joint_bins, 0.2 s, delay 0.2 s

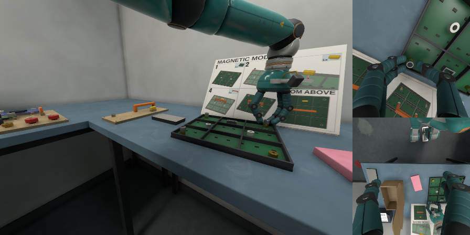R joints 144 77 -63 129 137 -101 2, 290 -150 1085, 0 0 -100, 0 100 0, 126, tips 0 -75 146, 12 74 147, -12 74 147. L joints 123 24 -92 45 -74 82 160, 639 1 834, 0 0 -100, -42 91 0, 19, tips 0 18 145, 12 -18 146, -12 -18 147. Torso joints 371. Base. Head 33 16. Camera 172 50 941, 81 52 -27, 54 -84 0

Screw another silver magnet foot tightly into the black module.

128 128 128 128 128 128 128 255 128 128 128 128 128 128 128 128 128 128 128 128 128 128 128 128 23 128 125 129 128 131 129 128 133 128 128 128 128 128 128 128
